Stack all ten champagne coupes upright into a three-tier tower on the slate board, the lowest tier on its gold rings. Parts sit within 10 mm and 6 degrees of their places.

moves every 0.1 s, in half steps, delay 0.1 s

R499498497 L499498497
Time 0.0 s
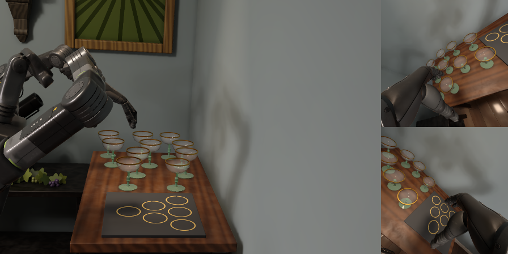C514 R446592614500600500596500528096t515488623i521606624m504606625r487607622l472604602e441559531 L411598691500600500404500472096t515512623i521394624m504394625r487393622l472396602e323579719

R497494496 L497494496
R496484495e503496504 L495484497e491482495
R495470497501500498500e502488505 L495470497501500498500e484462492
R493460496e498474504 L495458497e479444489
R493454496501500498500e493466501 L496454495501500498500e480434487
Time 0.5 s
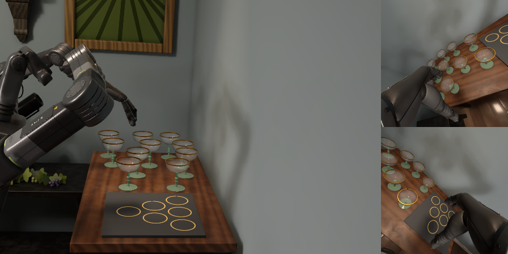C514 R445588614501600500596499528096t515488623i521606624m504606625r487607622l472604602e441556532 L411594691501600500404501472096t515512623i521394624m504394625r487393622l472396602e321572718

R497446496e490462502 L497446496e481426485
R499442497e489460503 L499442497e482424483
R499450497e488460501 L499448497e484432487
R499456497e488460501 L499454497e487438491
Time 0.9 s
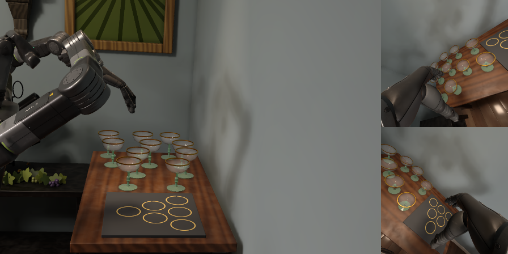C514 R444577613501600500596499528096t515488623i521606624m504606625r487607622l472604602e439548532 L410584691501600500404501472096t515512623i521394624m504394625r487393622l472396602e317557714

R499458497e489458499 L499456497e487438491
R498454499e488458498 L498454499e487436491
R499452497e487456500 L499452497e488438489
R499456497e488460501 L499454497e491442491
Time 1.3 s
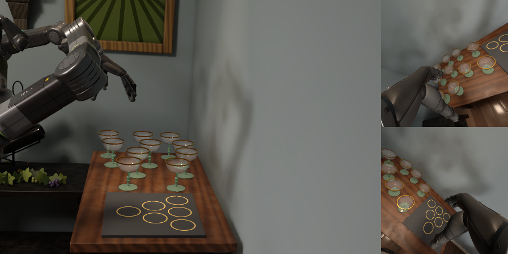C514 R444568613501600500596499528096t515488623i521606624m504606625r487607622l472604602e436539531 L410575691501600500404501472096t515512623i521394624m504394625r487393622l472396602e315544712

R501460498e491462500 L499460497e492446494
R501458498e489460499 L501456498e492444494
R501456498e489458499 L501456498e493442492
R499456497e491460500 L499456497e495444493
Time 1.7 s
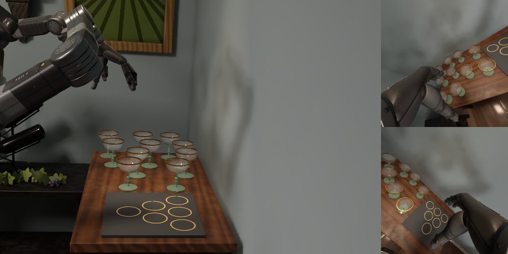C514 R445559614501600500596499528096t515488623i521606624m504606625r487607622l472604602e434531531 L410566691501600500404501472096t515512623i521394624m504394625r487393622l472396602e314532710

R501456498e491460500 L501454498e495444493
R501454498e491458500 L501454498e495444493
R502458496e491460500 L501456498e497446494
R502458496e493460501 L501458498e497448496
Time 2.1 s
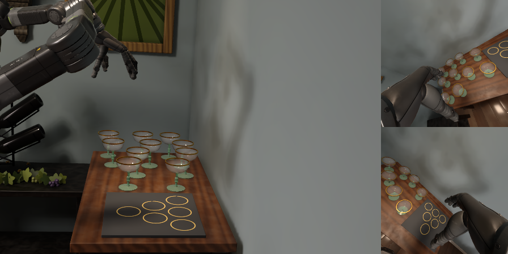C514 R445551614501600500596499528096t515488623i521606624m504606625r487607622l472604602e433523531 L410557691501600500404501472096t515512623i521394624m504394625r487393622l472396602e313520709

R502458496e493460501 L501456498e498446495
R501456498e493458501 L502456496e498446495
R501456498e495460502 L502454496500500500500e500448496
R503458499499500502500e496462503 L501456498e500450496
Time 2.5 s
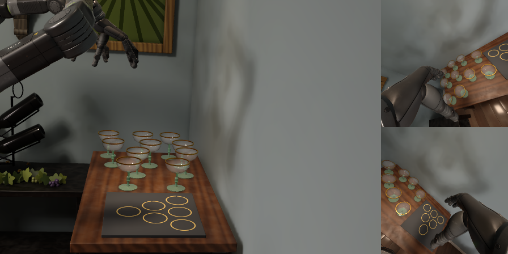C514 R445542614501600500596499528096t515488623i521606624m504606625r487607622l472604602e431515531 L411549691501600500404501472096t515512623i521394624m504394625r487393622l472396602e312510708

R503462499e497462501 L501460498e499452497
R502472496e500468500 L501472498499500502500e500458500
R502482496e501480498 L501482498e502472501
Re502494501 L501492498
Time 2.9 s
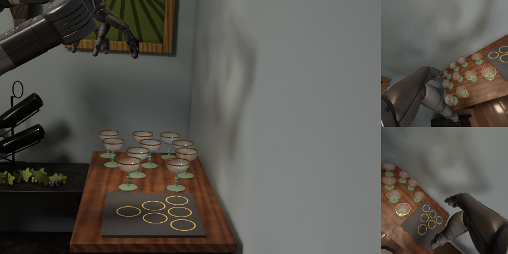C514 R445535614500600500596500528096t515488623i521606624m504606625r487607622l472604602e431508531 L411542691500600500404500472096t515512623i521394624m504394625r487393622l472396602e312501707

hold
hold
hold
hold
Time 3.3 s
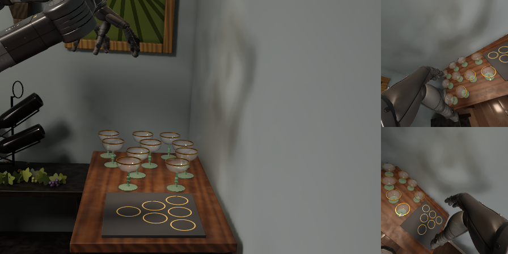C514 R446535614500600500596500528096t515488623i521606624m504606625r487607622l472604602e431509531 L411542691500600500404500472096t515512623i521394624m504394625r487393622l472396602e313501707

hold
R499498497 B501500494
B504500480
B507500462
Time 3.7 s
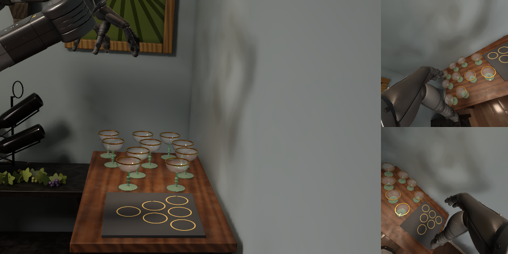C514 R446535611500600500597500526096t515488623i521606624m504606625r487607622l472604602e431509529 L413541690500600500403500474096t515512623i521394624m504394625r487393622l472396602e316501708

B509499448
B510499440
B511499442
B509499450
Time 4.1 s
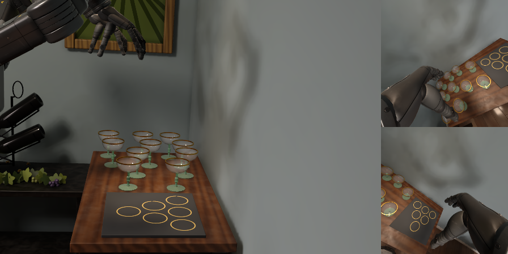C514 R454535594500600500599500510096t515488623i521606624m504606625r487607622l472604602e424509515 L434542677500600500401500490096t515512623i521394624m504394625r487393622l472396602e340501711

B506499466
B503500485
hold
hold
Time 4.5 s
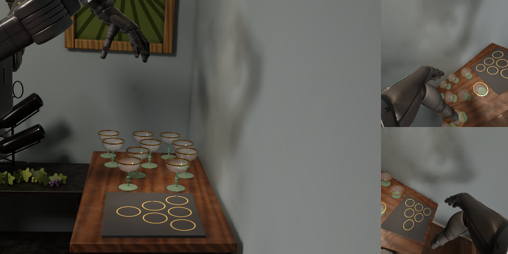C514 R455535588500600500600500504096t515488623i521606624m504606625r487607622l472604602e421509511 L441541671500600500400500496096t515512623i521394624m504394625r487393622l472396602e349501711

hold
hold
hold
hold
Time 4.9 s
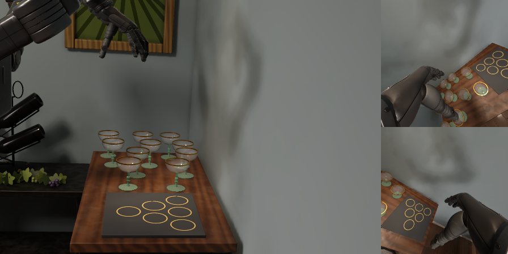C514 R455535588500600500600500504096t515488623i521606624m504606625r487607622l472604602e421509511 L441541671500600500400500496096t515512623i521394624m504394625r487393622l472396602e349501711

hold
hold
hold
Lr500502500
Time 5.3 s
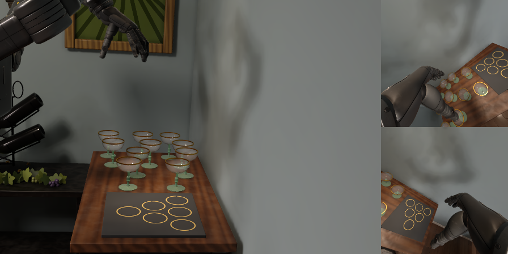C514 R455535588500600500600500504096t515488623i521606624m504606625r487607622l472604602e421509511 L441542672500600500400500496096t515512623i521394624m504394625r487393622l472396602e349501711

Li501500500m501500500r500520501l501508504
Li502500500r501552487l503537506
Lm502500500r502563458l507561486
Li502500500r502543447l506555457
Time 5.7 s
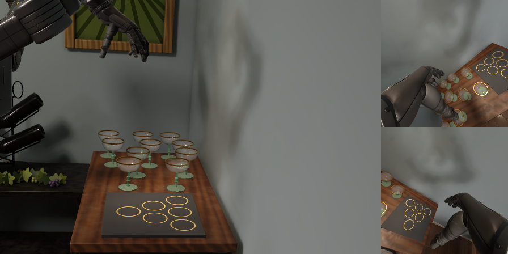C514 R455535588500600500600500504096t515488623i521606624m504606625r487607622l472604602e421509511 L441541671500600500400500496096t515512623i523395624m505394625r488445608l474434608e349501711

Lr502515460l504527453
Lr501502486l501504471
Lr500500498l500499491
R499498494 Lr500500497l501500497
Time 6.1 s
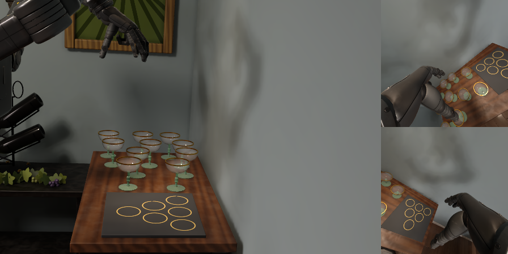C514 R455535588500600500600500504096t515488623i521606624m504606625r487607622l472604602e421509511 L441541671500600500400500496096t515512623i524395624m506394625r490461570l479461561e349501711

R495498476
R491500454 Ll500500499
R484500430
R480498413
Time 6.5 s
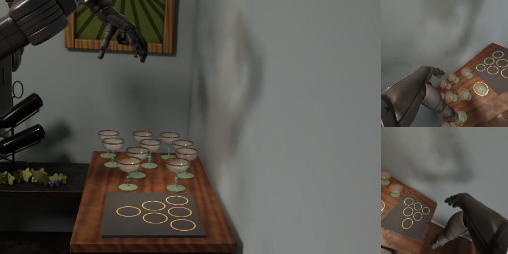C514 R454535580500600500600500504096t515488623i521606624m504606625r487607622l472604602e419510504 L441542672500600500400500496096t515512623i524395624m506394625r490460567l479461560e349501711

R479496402
R479498402
R478498404
R478498404
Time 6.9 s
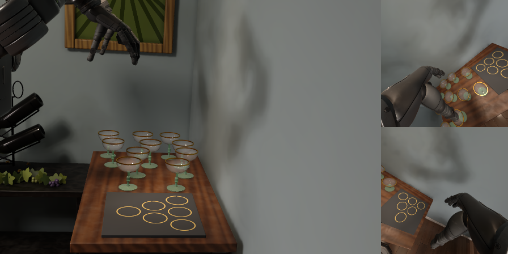C514 R450535561500600500600500504096t515488623i521606624m504606625r487607622l472604602e412515486 L441541671500600500400500496096t515512623i524395624m506394625r490460567l479461560e349501711

R479500402
R479500402
R479500402
R480498405
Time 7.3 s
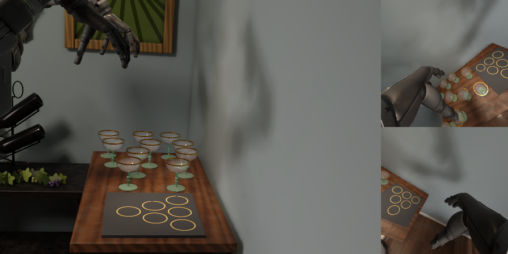C514 R446535541500600500600500504096t515488623i521606624m504606625r487607622l472604602e401522472 L441541671500600500400500496096t515512623i524395624m506394625r490460567l479461560e349501711

R482498405e433530445
R481498407e434530451
R484498424e443526462
R489500446
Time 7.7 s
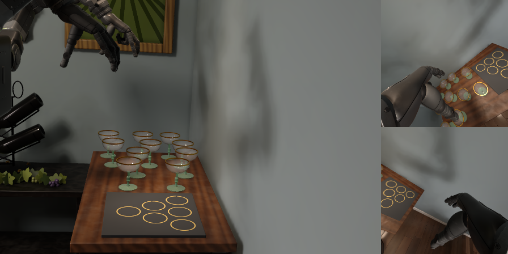C514 R443535522500600500600500504096t515488623i521606624m504606625r487607622l472604602e388528461 L440541671500600500400500496096t515512623i524395624m506394625r490460567l479461560e349501711

R494498472
hold
hold
hold
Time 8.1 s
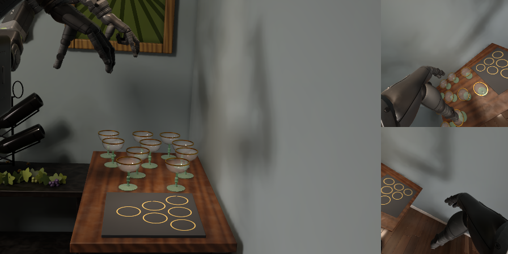C514 R442535519500600500600500504096t515488623i521606624m504606625r487607622l472604602e386529460 L440541671500600500400500496096t515512623i524395624m506394625r490460567l479461560e349501711

hold
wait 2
L501502504500498500500
L498506516498494500500
L496514532496490501500
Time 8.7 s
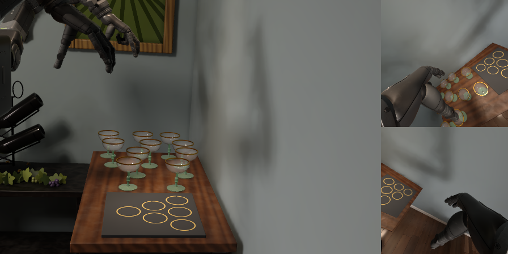C514 R442535519500600500600500504096t515488623i521606624m504606625r487607622l472604602e386529460 L440542672500600499400500494096t515512623i524395624m506394625r490460567l479461560e349502712

L493522548494484501500
L492534558491480502500
L489546563489476503500
L489562563488474505500
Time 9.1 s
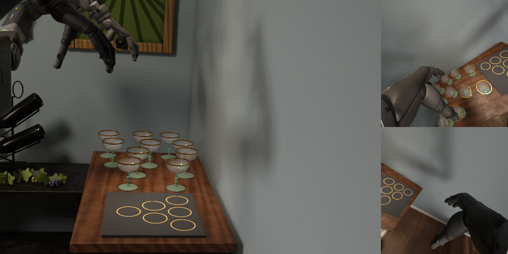C514 R442535519500600500600500504096t515488623i521606624m504606625r487607622l472604602e386529460 L438549683499600493402498481096t515512623i524395624m506394625r490460567l479461560e345511717

L490574557486474505500e489592536
L493588546486476507500e500606535
R502500500 L500598527486480507500e511614530
L509606506490486508500e526610521
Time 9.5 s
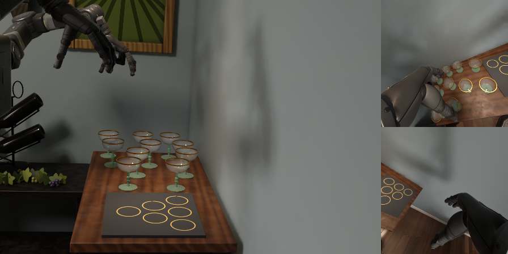C514 R442535519500600500600500504096t515488623i521606624m504606625r487607622l472604602e386529460 L436566692498598482407491465096t515512623i524395624m506394625r490460567l479461560e344532724

L519610488496496507500e542612512
L527610472502504507500e555614503
L533608459507512504500e560620492
L536594445510518500500e562610482
